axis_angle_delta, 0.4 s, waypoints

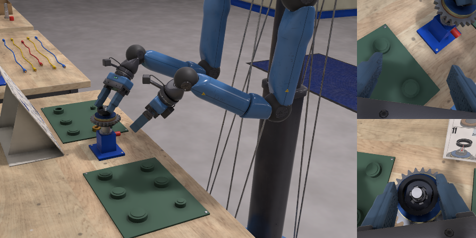R 545 -192 176, 66 22 -72, 32 -95 0, 55. L 485 -10 180, 44 -50 -75, -75 -66 0, 94. Base. Camera 1062 1208 782, -46 -79 -40, -87 49 3

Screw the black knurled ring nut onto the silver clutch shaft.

right position: 0.0 0.0 -0.1; gripper: 7.6
left position: 0.0 0.0 0.0; gripper: 9.4
base: 0.0 0.0 0.0
